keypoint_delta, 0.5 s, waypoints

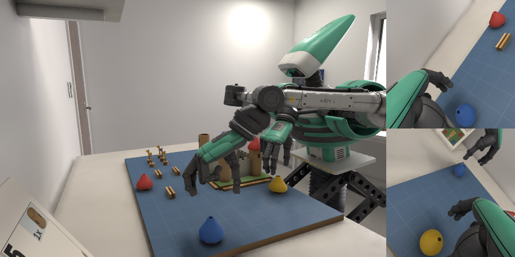R 255 244 674, 0 100 1, -75 1 -66, 79, tips 15 -1 125, 24 94 126, 7 94 125, -10 40 66, -21 39 59. L 41 219 474, 0 100 0, 100 0 -7, 79, tips 16 0 124, 24 -94 126, 6 -94 126, -10 -40 66, -22 -39 59. Base. Camera 347, 0 18 98, 100 3 0

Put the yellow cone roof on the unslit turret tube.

R499508501503501502496501496t500500500i500500500m500500500r500500500l500500500 L489535482503500506493499490t500500500i500500500m500500500r500500500l500500500 B500500500
